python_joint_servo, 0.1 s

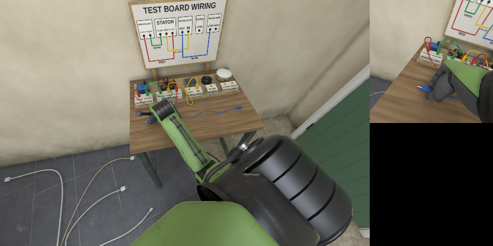R joints 12 7 108 -80 40, 558 -196 24, 17 27 -95, 84 -54 0, 8, tips 15 30 125, 15 63 126, 6 43 74, -10 40 66. Torso joints 637. Base. Camera 107 -46 613, 46 -37 -81, -63 -78 0
arm.servo_j([0.209, 0.124, 1.890, -1.395, 0.698])
arm.gripper.move(0.008)
arm.move_thumb(0.015, 0.030, 0.125)
arm.move_index(0.015, 0.063, 0.126)
arm.move_middle(0.006, 0.043, 0.074)
arm.move_ring(-0.010, 0.040, 0.066)
torso.move(0.637)
base.move(0.000, 0.000, 0.000)

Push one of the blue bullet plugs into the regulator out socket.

arm.servo_j([0.201, 0.118, 1.861, -1.353, 0.706])
arm.gripper.move(0.000)
arm.move_thumb(0.015, 0.035, 0.125)
arm.move_index(0.016, 0.056, 0.126)
arm.move_middle(0.006, 0.044, 0.074)
